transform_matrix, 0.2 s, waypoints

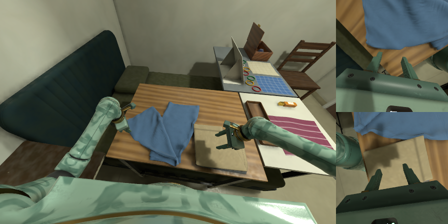R 372 -239 909, 9 41 -91, 100 -6 7, 58. L 406 265 929, 19 -1 -98, -83 -54 -15, 53. Base. Camera 108 7 1477, 61 6 -79, 9 -100 0
right matrix: 0.025 0.996 0.091 0.372 0.909 -0.061 0.413 -0.239 0.416 0.072 -0.906 0.909; gripper: 0.058
left matrix: 0.529 -0.828 0.185 0.406 -0.842 -0.540 -0.013 0.265 0.111 -0.149 -0.983 0.929; gripper: 0.053
base: 0.000 0.000 0.000

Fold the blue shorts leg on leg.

right matrix: 0.029 0.995 0.092 0.372 0.909 -0.065 0.412 -0.239 0.416 0.072 -0.907 0.909; gripper: 0.059
left matrix: 0.757 -0.630 0.175 0.425 -0.646 -0.762 0.051 0.291 0.102 -0.152 -0.983 0.929
